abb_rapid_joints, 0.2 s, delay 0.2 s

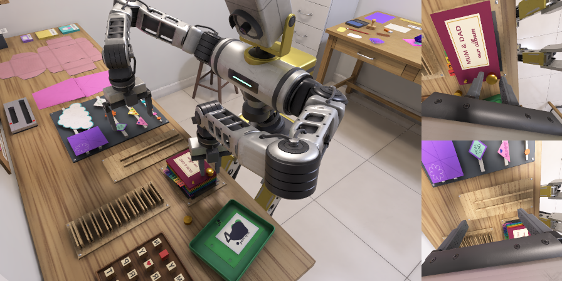R joints 124 52 -113 118 -70 85 -26, 376 -205 157, 0 0 -100, -100 7 0, 110. L joints 104 23 -105 130 -86 75 167, 274 48 64, 0 0 -100, -89 46 0, 35. Torso joints 356. Base. Camera 625 476 697, -47 -56 -68, -77 64 0
T_ROB_R: MoveAbsJ [123.6,51.9,-113.3,117.6,-70.3,84.7,-25.7], vmax, fine, tool0;
T_ROB_R: g_MoveTo 109.9;
T_ROB_L: MoveAbsJ [104.1,23.5,-104.8,130.2,-86.0,74.8,167.4], vmax, fine, tool0;
T_ROB_L: g_MoveTo 35.0;
Set_torso [355.8];
Set_base [0.0,0.0,0.0];

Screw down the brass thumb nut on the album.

T_ROB_L: MoveAbsJ [104.1,23.5,-104.8,130.2,-86.0,74.8,167.1], vmax, fine, tool0;
T_ROB_L: g_MoveTo 22.6;
